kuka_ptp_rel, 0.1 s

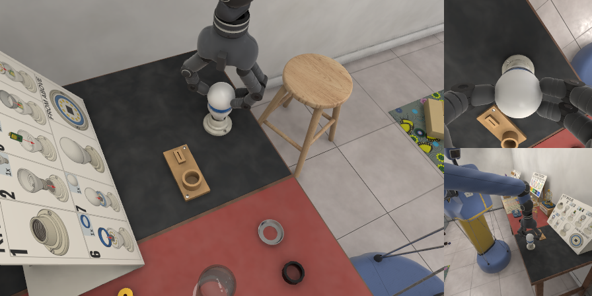R joints 111 22 -121 99 -65 15 -22, 783 -71 99, 0 0 -100, -99 -13 0, 48, tips 0 -37 161, 15 34 160, -15 33 161. Torso joints 646. Camera 639 401 664, 14 -53 -84, -92 -39 9

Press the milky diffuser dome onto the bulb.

PTP_REL {A1 -0.20, A2 -0.09, A3 -0.02, A4 -0.08, A5 0.08, A6 -0.15, A7 0.03}
GRIP(33.0)
